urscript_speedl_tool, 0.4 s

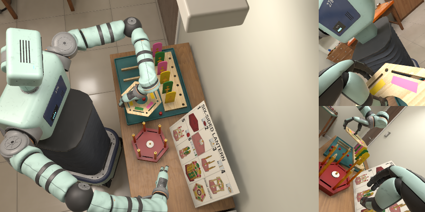R 31 1239 204, 5 95 32, 29 -32 90, 25, tips 13 21 104, 18 58 105, 3 59 105. L -121 1224 537, -1 100 4, 94 0 35, 49, tips 13 -7 105, 20 -68 105, 5 -68 105. Base. Camera 1439, 1 92 39, 100 -2 0

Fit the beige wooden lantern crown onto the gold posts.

speedl(in_tool([0.000, -0.001, 0.000, 0.00, 0.00, 0.00]), a=5) # right
rq_move(175) # right
set_thumb([0.000, 0.000, 0.000]) # right
set_index([0.000, 0.000, 0.000]) # right
set_middle([0.000, 0.000, 0.000]) # right
speedl(in_tool([-0.184, -0.027, 0.000, 0.00, -0.01, -0.02]), a=5) # left
rq_move(148) # left
set_thumb([0.000, 0.000, 0.000]) # left
set_index([0.000, 0.000, 0.000]) # left
set_middle([0.000, 0.000, 0.000]) # left
set_base([0.000, 0.000, 0.000])
